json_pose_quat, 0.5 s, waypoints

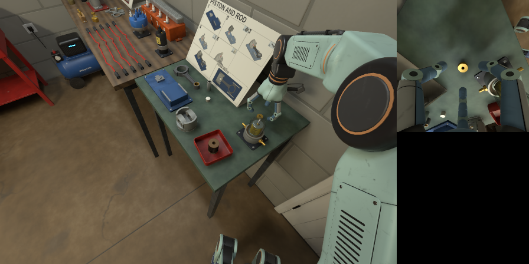R 558 144 53, 0 0 -100, -96 28 0, 68, tips 0 -42 147, 37 21 147, -36 21 146. Base. Camera 44 233 580, 52 18 -83, 33 -94 0
{"arm": {"position": [0.558, 0.144, 0.053], "rotation": [0.002, -0.601, 0.799, 0.000], "gripper": 0.068, "thumb": [0.000, -0.042, 0.147], "index": [0.037, 0.021, 0.147], "middle": [-0.036, 0.021, 0.146]}, "base": [0.000, 0.000, 0.000]}

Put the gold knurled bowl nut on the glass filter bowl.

{"arm": {"position": [0.559, 0.146, 0.038], "rotation": [0.002, -0.601, 0.800, -0.001], "gripper": 0.058, "thumb": [0.000, -0.037, 0.147], "index": [0.032, 0.019, 0.147], "middle": [-0.032, 0.019, 0.146]}}
